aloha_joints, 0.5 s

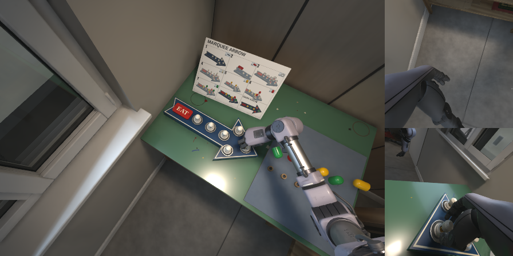R joints -3 27 92 63 -80 -80, 370 -336 894, 1 -1 -100, 22 98 -1, 32, tips 15 23 124, 23 70 125, 5 71 125, -11 40 66, -27 38 60. L joints -34 0 51 6 -32 0, -168 256 660, -79 -9 -61, -61 -3 79, 96, tips 15 12 123, 26 -105 124, 5 -106 125, -16 -106 122, -40 -102 103. Torso joints 646. Base. Camera 214 -15 1733, 35 -10 -93, -27 -96 0
[-0.602, 0.001, 0.885, 0.107, -0.554, -0.006, 1.00, 0.015, 0.012, 0.123, 0.026, -0.105, 0.124, 0.005, -0.106, 0.125, -0.016, -0.106, 0.122, -0.040, -0.102, 0.103, -0.059, 0.472, 1.610, 1.095, -1.404, -1.399, 0.34, 0.015, 0.023, 0.124, 0.023, 0.070, 0.125, 0.005, 0.071, 0.125, -0.011, 0.040, 0.066, -0.027, 0.038, 0.060, 0.646, 0.000, 0.000, 0.000]

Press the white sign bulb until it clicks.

[-0.602, 0.001, 0.883, 0.106, -0.552, -0.006, 1.00, 0.015, 0.012, 0.123, 0.026, -0.105, 0.124, 0.005, -0.106, 0.125, -0.016, -0.106, 0.122, -0.040, -0.102, 0.103, 0.072, 0.420, 1.479, 1.059, -1.666, -1.713, 0.06, 0.015, 0.032, 0.124, 0.022, 0.061, 0.125, 0.005, 0.063, 0.124, -0.011, 0.040, 0.066, -0.027, 0.038, 0.060, 0.646, 0.000, 0.000, 0.000]
